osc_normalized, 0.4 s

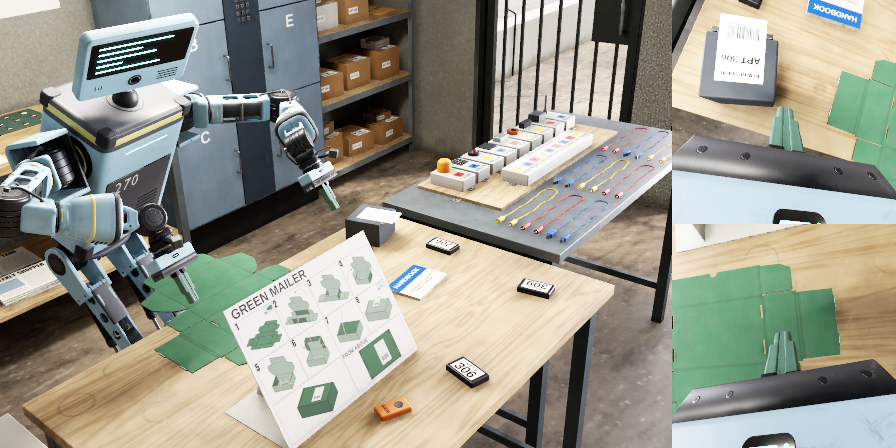R 546 -313 109, 53 -7 -85, -11 -99 1, 0. L 608 256 119, 54 -5 -84, -9 -100 0, 0. Base. Camera 1632 -1440 1021, -46 77 -44, 87 49 -5

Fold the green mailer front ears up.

[0.000, 0.000, 0.000, 0.000, 0.000, 0.000, 1.00, 0.000, 0.000, 0.000, 0.000, 0.000, 0.000, 1.00, 0.188, -0.347, -0.136]
